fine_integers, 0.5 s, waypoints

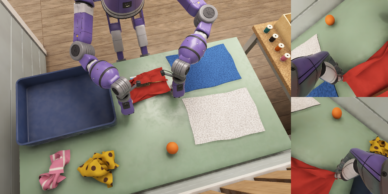R 600 -128 43, -40 1 -92, 92 -1 -40, 0, tips 17 40 125, 22 52 126, 8 49 125, -12 47 121. L 572 128 36, -41 0 -91, -91 0 41, 0, tips 14 -43 124, 22 -51 126, 6 -46 125, -12 -47 122. Base. Camera 955 -135 1040, -36 10 -93, 25 97 1
59997,-12795,4269,-20006,-19812,4101,0,1689,3964,12528,2166,5152,12588,792,4904,12543,-1233,4728,12118,57166,12781,3596,19852,-19940,-4259,0,1387,-4276,12378,2156,-5079,12582,567,-4557,12479,-1203,-4715,12174,0,0,0

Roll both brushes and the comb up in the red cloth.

61998,-13127,2705,-20806,-20606,2826,0,2027,7829,10469,1923,2969,11477,468,3775,11902,-1231,4712,12109,59952,12926,2469,20670,-20768,-2989,56,1965,-7603,10533,1876,-2792,11467,479,-3624,11914,-1200,-4710,12174,15,0,0
